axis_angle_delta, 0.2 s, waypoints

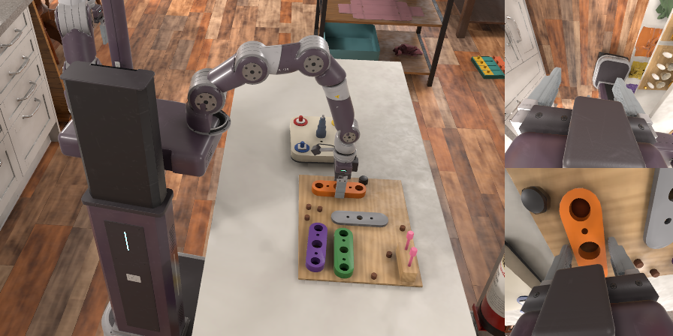R 136 -595 30, 0 0 -100, -99 -14 0, 66. L 435 352 288, 0 0 -100, 0 -100 0, 94. Base. Camera -1220 -594 1219, 75 16 -64, 22 -98 1

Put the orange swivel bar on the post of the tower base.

right position: 0.0 0.0 0.0; rotation: -0.94 0.32 0.15 0.2
left position: 0.0 0.1 0.0
base: 0.0 0.0 0.0
